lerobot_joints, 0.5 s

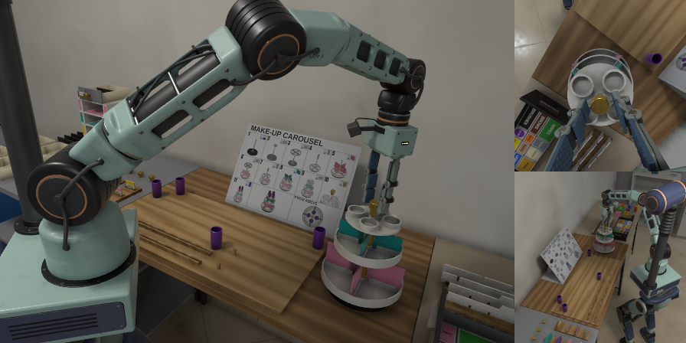R joints 14 47 39 69 -29 74 -162, 629 70 259, -1 0 -100, -9 100 0, 41. Torso joints 368. Base. Camera 159 -562 639, 25 88 -40, 97 -26 5
{"j1.pos": 14.5, "j2.pos": 47.1, "j3.pos": 39.1, "j4.pos": 68.6, "j5.pos": -28.9, "j6.pos": 74.1, "j7.pos": -162.1, "grip.pos": 30, "t1.pos": 367.7, "forward.pos": 0.0, "left.pos": 0.0, "turn_left.pos": 0.0}

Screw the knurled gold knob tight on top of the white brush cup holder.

{"j1.pos": 15.4, "j2.pos": 47.4, "j3.pos": 40.7, "j4.pos": 68.9, "j5.pos": -30.2, "j6.pos": 74.3, "j7.pos": -170.5, "grip.pos": 30, "t1.pos": 367.7, "forward.pos": 0.0, "left.pos": 0.0, "turn_left.pos": 0.0}
